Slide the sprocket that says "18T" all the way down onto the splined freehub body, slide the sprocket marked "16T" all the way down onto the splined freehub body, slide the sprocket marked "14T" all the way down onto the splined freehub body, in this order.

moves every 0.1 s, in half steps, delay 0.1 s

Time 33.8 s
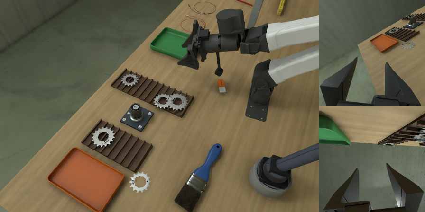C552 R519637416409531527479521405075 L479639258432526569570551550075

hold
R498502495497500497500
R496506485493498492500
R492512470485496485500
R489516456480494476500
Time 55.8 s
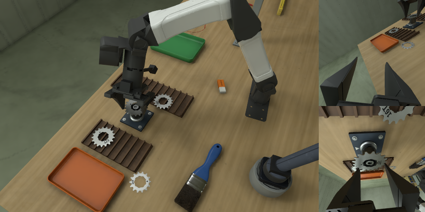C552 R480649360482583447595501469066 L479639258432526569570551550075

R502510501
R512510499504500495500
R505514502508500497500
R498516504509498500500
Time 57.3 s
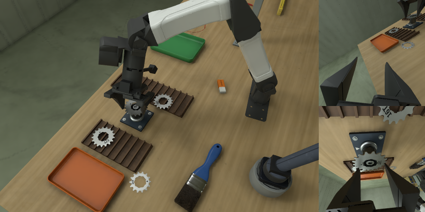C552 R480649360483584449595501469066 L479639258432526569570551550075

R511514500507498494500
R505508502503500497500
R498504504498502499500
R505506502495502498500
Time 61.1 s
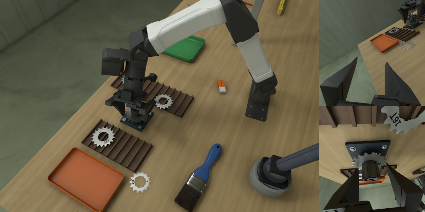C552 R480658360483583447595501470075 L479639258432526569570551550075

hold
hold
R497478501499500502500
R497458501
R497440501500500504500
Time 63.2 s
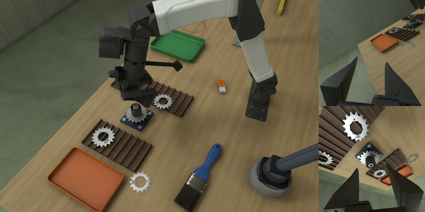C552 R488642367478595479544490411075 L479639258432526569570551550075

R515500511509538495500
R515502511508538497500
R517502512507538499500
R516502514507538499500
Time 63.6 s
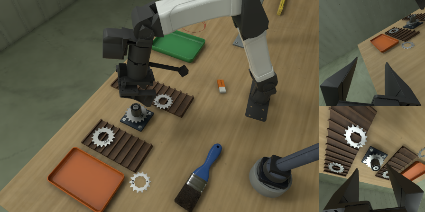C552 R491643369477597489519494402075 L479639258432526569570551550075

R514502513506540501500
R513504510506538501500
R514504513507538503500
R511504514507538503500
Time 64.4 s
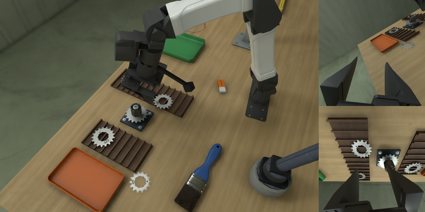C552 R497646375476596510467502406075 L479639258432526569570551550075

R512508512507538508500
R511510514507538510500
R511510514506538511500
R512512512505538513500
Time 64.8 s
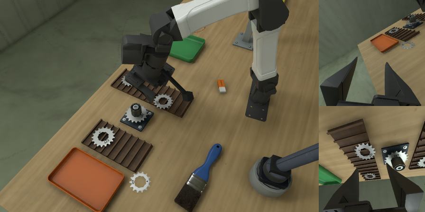C552 R499648377475595521443504418075 L479639258432526569570551550075

R512514512505538513500
R510514511507536514500
R510516511507536514500
R508520510506536516500
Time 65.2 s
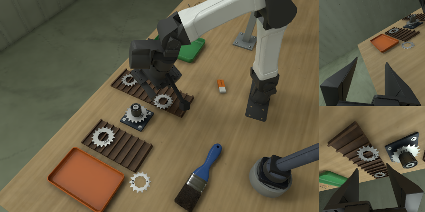C552 R502651379475591532424501435075 L479639258432526569570551550075

R508524510506534516500
R506524507506524511500
R503520503504514506500
R501514503
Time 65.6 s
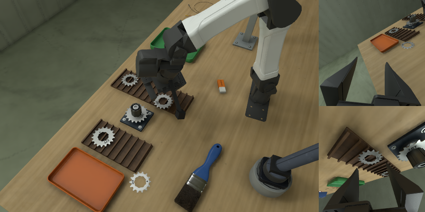C552 R503656381475588540413497451075 L479639258432526569570551550075

R501514503
hold
R502508501501500498500
hold
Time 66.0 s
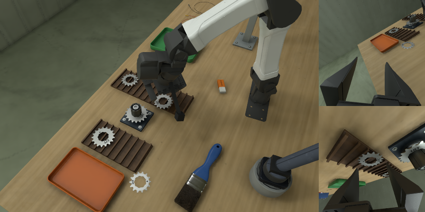C552 R503657381475588540412496452075 L479639258432526569570551550075

R500504500
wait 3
R500510500500502500500
R500518500498502499500
R501522503
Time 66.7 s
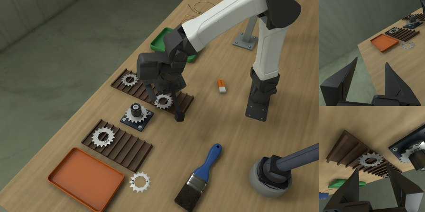C552 R503659381475588540412497453075 L479639258432526569570551550075

R502520501498502499500
R502516501
R502514501
R500512500
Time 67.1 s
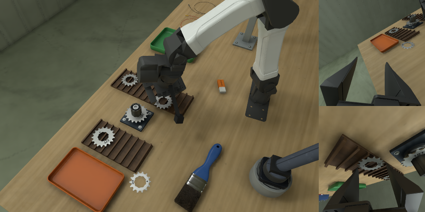C552 R503661381475588540412496453075 L479639258432526569570551550075

hold
hold
hold
R503506499500500500492
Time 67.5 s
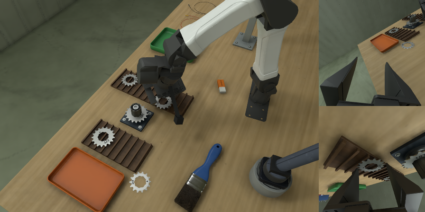C552 R503662381475588540412496453075 L479639258432526569570551550075

hold
R501504503500502500492
hold
hold
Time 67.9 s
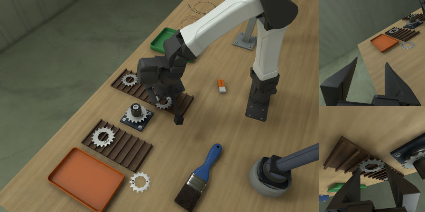C552 R503662381475588540412496453068 L479639258432526569570551550075

hold
R498480499498498499500
R495460498498494499500
R491452496496482494500
R487458494496472489500
R486464492495466487500
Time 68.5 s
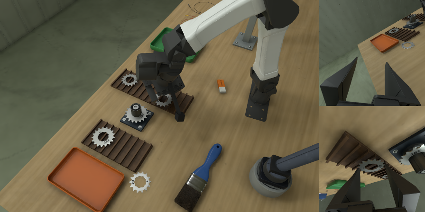C552 R503657381476590537416499446068 L479639258432526569570551550075

R487470490493466486500
R489474491493464486500
R488478492495464487500
R487480490494464489500
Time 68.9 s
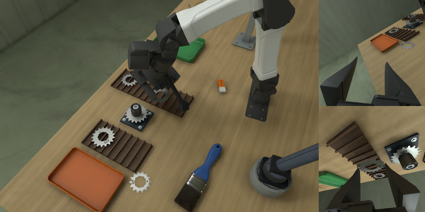C552 R501651379476593528429503430068 L479639258432526569570551550075

R487482490494464489500
R486482492493462490500
R486484492493462490500
R486484492493464492500
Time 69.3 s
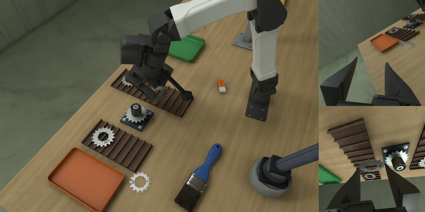C552 R498648377477595519449505414068 L479639258432526569570551550075

R487486490493464492500
R487488490494462495500
R487490490494462495500
R487490490493462497500
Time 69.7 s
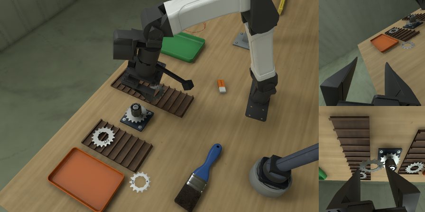C552 R496645375478597509473502404068 L479639258432526569570551550075

R487490490493462497500
R488490488492462499500
R485492489492462499500
R485492489494462499500
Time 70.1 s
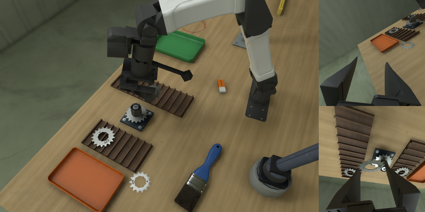C552 R493643373479598498498498400068 L479639258432526569570551550075

R486494492493462501500
R488494492492462503500
R488494488492462503500
R486494487492462503500
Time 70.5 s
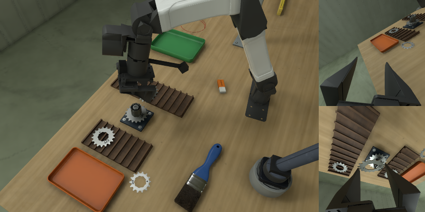C552 R491642372479597488524493403068 L479639258432526569570551550075

R486496492491464505500
R487496490490462507500
R487498490492462507500
R484498491491464509500
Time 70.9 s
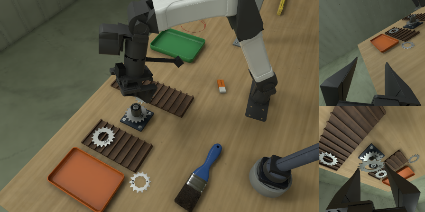C552 R488641369481596478548490413068 L479639258432526569570551550075

R484498491491464509500
R485500489491464511500
R487502490492464512500
R489502491492464512500
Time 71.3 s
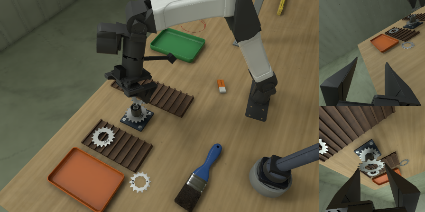C552 R486641367481593468569489428068 L479639258432526569570551550075

R489498491492464514500
R488500492491466516500
R488502492491466516500
R491504491490466517500
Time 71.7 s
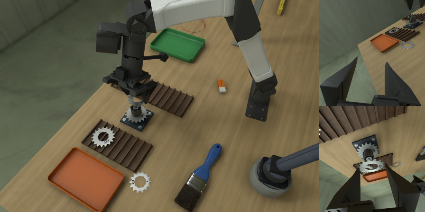C552 R483641366482589459585493448068 L479639258432526569570551550075

R491502491491466520500
R494502495493476515500
R495502498496486509500
R495504498
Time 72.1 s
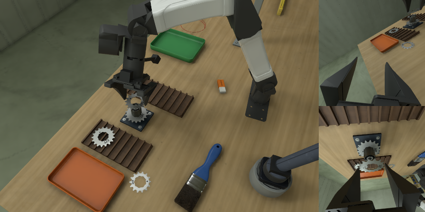C552 R482643364483585451594500467068 L479639258432526569570551550075

R497508497499496502500
R498506499
R497506501498500499500
hold
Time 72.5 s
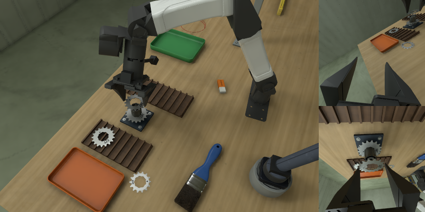C552 R482644364483585450595501470068 L479639258432526569570551550075

hold
hold
R498508499498500504500
R498516499498500505500
